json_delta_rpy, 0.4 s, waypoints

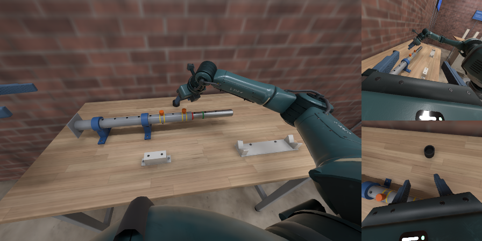R 600 -180 126, 59 18 -78, 28 -96 -1, 61. L 442 262 294, 14 -99 -7, -99 -14 1, 110. Base. Camera 110 -24 432, 73 -22 -65, -28 -96 0

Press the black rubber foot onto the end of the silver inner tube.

{"right": {"position": {"x": 112.4, "y": -10.8, "z": -45.1}, "rotation": {"roll": 3.4, "pitch": -12.6, "yaw": -0.8}, "grip": 0.62}, "left": {"position": {"x": 0.1, "y": 0.0, "z": 0.0}}, "base": {"forward": -0.1, "left": 0.0, "turn_left": 0.0}}
